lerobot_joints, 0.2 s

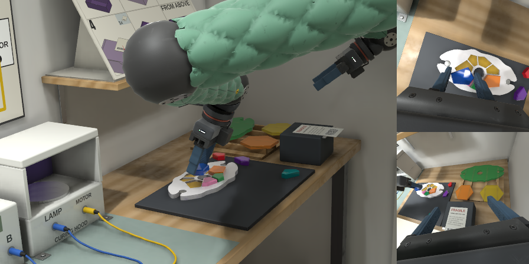R joints 105 -9 143 144 145 102 -156, 497 -381 188, 77 23 -59, 21 -97 -11, 110. L joints 75 29 -104 110 -135 73 88, 700 -12 71, 39 -3 -92, -9 -100 0, 53. Torso joints 797. Camera 175 1313 578, 35 -89 -29, -93 -35 -4
{"right_j1.pos": 104.5, "right_j2.pos": -9.0, "right_j3.pos": 143.3, "right_j4.pos": 144.1, "right_j5.pos": 144.7, "right_j6.pos": 101.7, "right_j7.pos": -155.7, "right_grip.pos": 100, "left_j1.pos": 74.8, "left_j2.pos": 28.7, "left_j3.pos": -104.2, "left_j4.pos": 110.4, "left_j5.pos": -134.7, "left_j6.pos": 73.2, "left_j7.pos": 87.7, "left_grip.pos": 48, "t1.pos": 797.2}

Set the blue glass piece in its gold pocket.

{"right_j1.pos": 104.5, "right_j2.pos": -9.0, "right_j3.pos": 143.3, "right_j4.pos": 144.1, "right_j5.pos": 144.7, "right_j6.pos": 101.7, "right_j7.pos": -155.7, "right_grip.pos": 100, "left_j1.pos": 74.0, "left_j2.pos": 26.8, "left_j3.pos": -103.0, "left_j4.pos": 108.1, "left_j5.pos": -134.3, "left_j6.pos": 76.9, "left_j7.pos": 95.1, "left_grip.pos": 39, "t1.pos": 797.4}
